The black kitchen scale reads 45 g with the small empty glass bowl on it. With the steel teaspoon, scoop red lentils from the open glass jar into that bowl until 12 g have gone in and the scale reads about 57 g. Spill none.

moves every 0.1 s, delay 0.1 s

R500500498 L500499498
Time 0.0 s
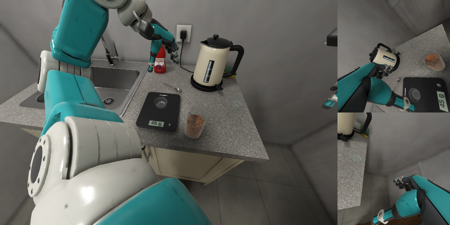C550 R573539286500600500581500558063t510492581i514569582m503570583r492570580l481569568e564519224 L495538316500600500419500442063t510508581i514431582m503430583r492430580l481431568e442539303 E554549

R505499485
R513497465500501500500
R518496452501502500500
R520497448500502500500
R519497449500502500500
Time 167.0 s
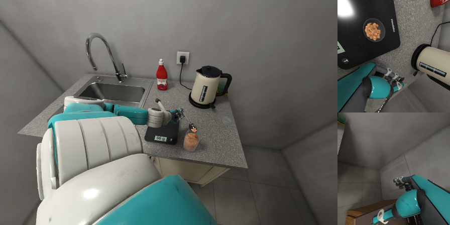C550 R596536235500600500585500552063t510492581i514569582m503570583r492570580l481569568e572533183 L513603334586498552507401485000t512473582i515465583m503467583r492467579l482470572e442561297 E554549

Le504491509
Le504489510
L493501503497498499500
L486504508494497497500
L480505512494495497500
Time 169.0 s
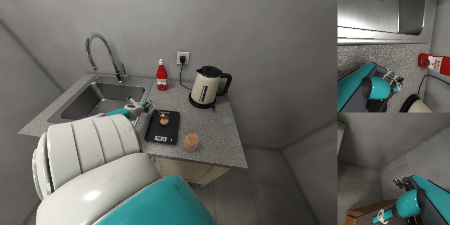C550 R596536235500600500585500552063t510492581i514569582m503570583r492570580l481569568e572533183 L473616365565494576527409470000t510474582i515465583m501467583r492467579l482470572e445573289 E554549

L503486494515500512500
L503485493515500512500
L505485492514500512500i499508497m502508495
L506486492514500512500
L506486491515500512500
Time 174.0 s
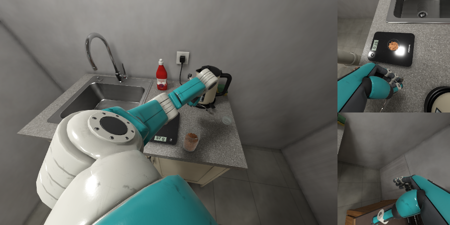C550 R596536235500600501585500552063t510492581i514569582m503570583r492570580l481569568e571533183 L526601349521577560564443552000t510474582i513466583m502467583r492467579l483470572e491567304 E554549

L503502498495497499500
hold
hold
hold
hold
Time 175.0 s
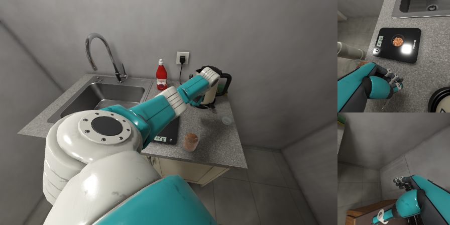C550 R596536235500600501585500552063t510492581i514569582m503570583r492570580l481569568e571533183 L528603349519581555560446559000t510474582i513466583m502467583r492467579l483470572e497562304 E554549

R499511499e501512503 L497510498e501510501
R499518500e501518503 L498518498e502516501
R499524500e501522502 L499523498e503519500
R499525499e501524501 L499525498e503520500
R499524498e501523501 L498523498e502520500
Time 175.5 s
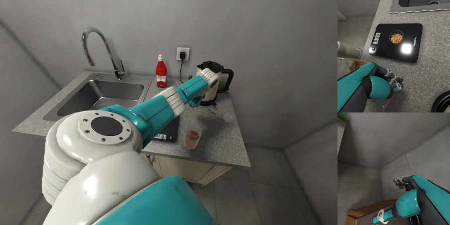C550 R596538235500600500585500552063t510492581i514569582m503570583r492570580l481569568e571532182 L528604349519581555560446559000t510474582i513466583m502467583r492467579l483470572e496561304 E554549

R498521499e501521502 L498520498e502520501
R498521499e502521503 L498520498e502520501
R498520499e502521504 L498520498e502520501
R499520499e502521503 L498519498e502519501
R499519499e502520503 L498518498e502518501
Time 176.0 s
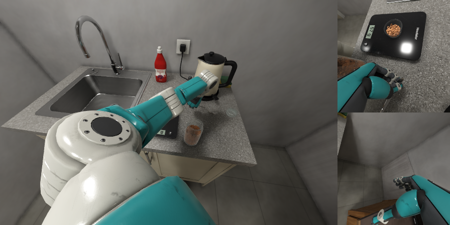C550 R595538234500600501585500552063t510492581i514569582m503570583r492570580l481569568e571533181 L527605348519581555560446559000t510474582i513466583m502467583r492467579l483470572e495562305 E554549

R499518499e502519503 L498517498e501518502
R498517499e502519504 L498517498e501519502
R498514499e502518506 L498513498e501518503
R498507499e502511505 L498507499e501511502
L499501499e502502501
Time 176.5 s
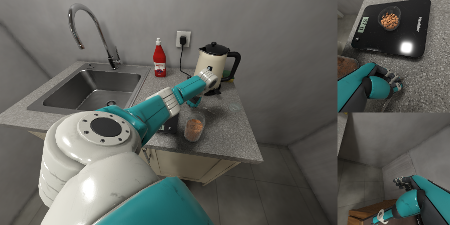C550 R594536233500600500585500552063t510492581i514569582m503570583r492570580l481569568e571533181 L526603348519581555561446559000t510474582i513466583m502467583r492467579l483470572e493562305 E554549

hold
hold
L498500498
Li500506498m502508495
L498501498
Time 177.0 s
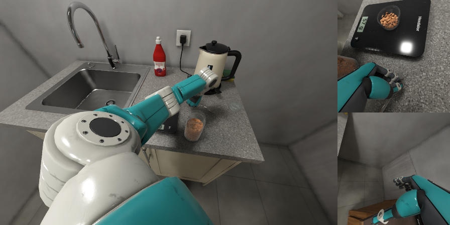C550 R594536233500600501585500552063t510492581i514569582m503570583r492570580l481569568e571533182 L526602348519581555560446559000t510474582i513466583m502467583r492467579l483470572e493562306 E554549

L498504498500502499500
L498506498499503499500
L499506498499503499500
L499506498499502499500
L498506498499502499500i499507497m502509495
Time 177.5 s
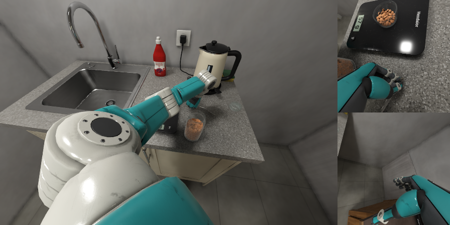C550 R594536233500600501585500552063t510492581i514569582m503570583r492570580l481569568e571533182 L526605347522582554562446557000t510474582i514466583m501467583r492467579l483470572e493563305 E554549

L498504499
hold
Lt501487495m500507496
hold
Lt500488495i500506498m499506497
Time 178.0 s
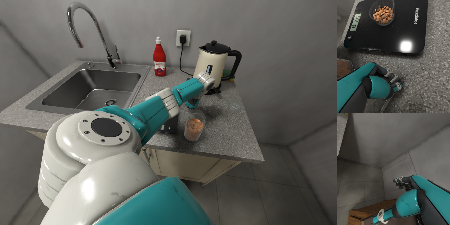C550 R594536233500600501585500552063t510492581i514569582m503570583r492570580l481569568e571533182 L526607348523582553562446556000t510474582i513466583m504467583r492467579l483470572e493564305 E554549

Lt500494498i500503499m499503498
Lt499500500i500500499m500500499
Lt500503500i500498500m501498500r500497500l499498500
Lt500504500i500496500m501496500r500495500l499496500
Lt500512500i500487500m501486500r500489501l499489501
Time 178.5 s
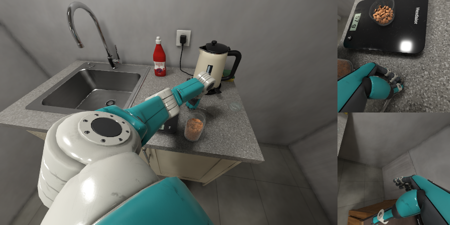C550 R594536233500600501585500552063t510492581i514569582m503570583r492570580l481569568e571533182 L526607348523582553562446556002t510476582i513464583m504465583r492465579l482469572e493564305 E554549

Lt500520500i500482500m501479500r500481501l500476501
Lt500515500i500483500m500485500l500478500
L498500498500501500500i500488500m499485500r500486501
Li500489500m499485500r500487500l501493498
Li500489500m498484500r500487500l500495499
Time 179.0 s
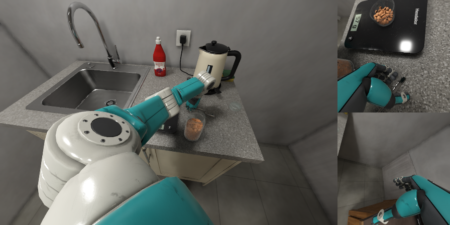C550 R594536233500600501585500552063t510492581i514569582m503570583r492570580l481569568e571533182 L527606348524582553563446556034t510494582i514450583m504451581r492451580l482445572e492563306 E554549

Li500489499m497484500r499486500
Li501488499m497485500r499486500l500497500
L497504498m496485501r499486500
Li501489499m497485501r499485500
Lm497485501r499485500
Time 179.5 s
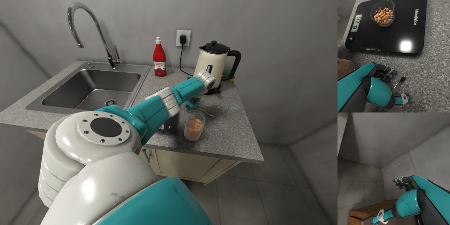C550 R594536233500600501585500552063t510492581i514569582m503570583r492570580l481569568e571533182 L527605348524582552563446556039t510495582i514445582m502447581r492447579l482440572e493563306 E554549

Li500489499m497484501r499485500
Lm498484501r498484500
L497504498i500490500m498483502r498483500
hold
L497504498m498483501r498483499
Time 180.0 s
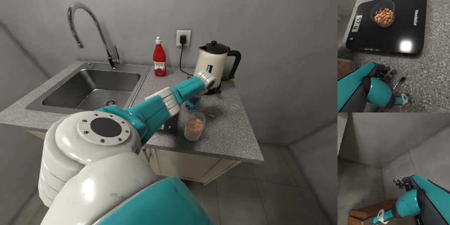C550 R594536233500600501585500552063t510492581i514569582m503570583r492570580l481569568e571533182 L527605348524582552563446556041t510495582i514443582m502445582r492445580l482440572e493563306 E554549

Lm499483500
L497504498i500493499r498483498
L497503497
L496501496i500495499
L494497493m500485500
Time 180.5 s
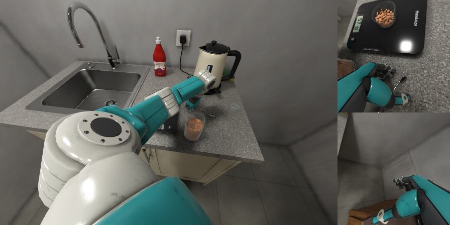C550 R594536233500600501585500552063t510492581i514569582m503570583r492570580l481569568e571533182 L527604347524582552563446556044t510495582i514439582m502442583r492442580l482440572e492563306 E554549

L492492488i500501500
L491486486i500506501m500491499r499492499e484499505
L492481488i500507501m500500499r501505501e485492507
L493475490m501511500r501512502e489488508
L495469491m501513500r501512501e493485509
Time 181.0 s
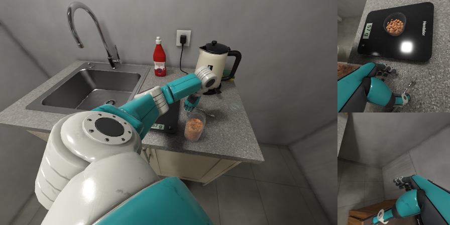C550 R594536233500600501585500552063t510492581i514569582m503570583r492570580l481569568e571533182 L524598342524582552563446556048t510495582i514442583m502431583r491432580l482440572e485563308 E554549

L496463493m501510500r501509500e495479510
L496458494m500505500e497474510
L497454495e497465510
L497452496m500501500e497458509
L497463497e499468505
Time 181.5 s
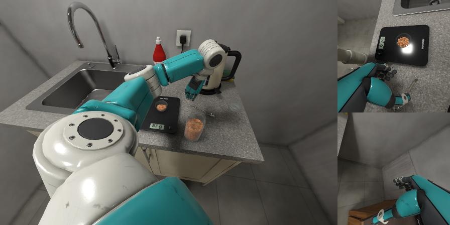C550 R594536233500600500585500552063t510492581i514569582m503570583r492570580l481569568e571533181 L522576339524582552563446556041t510495582i514443583m503443583r492443580l482440572e481551313 E554549

L498483498e503485502
hold
hold
hold
hold
